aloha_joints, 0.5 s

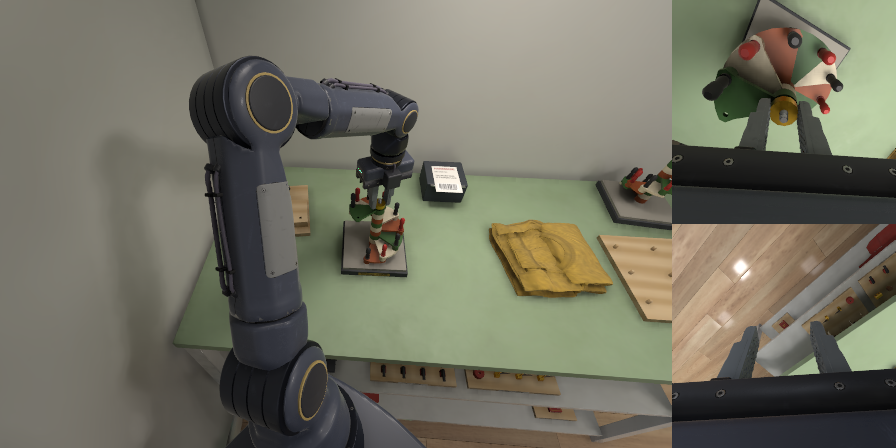R joints -14 10 -25 101 -17 67 -7, 406 -321 241, 0 0 -100, -6 100 0, 50. L joints 24 25 15 88 -29 67 -114, 478 360 190, 0 1 -100, 91 -42 -1, 26. Torso joints 498. Base. Head 45 49. Camera 28 55 729, 46 46 -76, 70 -71 0
[0.413, 0.434, 0.254, 1.536, -0.501, 1.165, -1.995, 0.23, -0.243, 0.178, -0.430, 1.764, -0.292, 1.169, -0.129, 0.45, 0.498, 0.000, 0.000, 0.000, 0.781, 0.859]

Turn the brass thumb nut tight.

[0.469, 0.440, 0.330, 1.534, -0.526, 1.180, -2.406, 0.21, -0.243, 0.178, -0.430, 1.765, -0.292, 1.169, -0.129, 0.45, 0.498, 0.000, 0.000, 0.000, 0.781, 0.859]
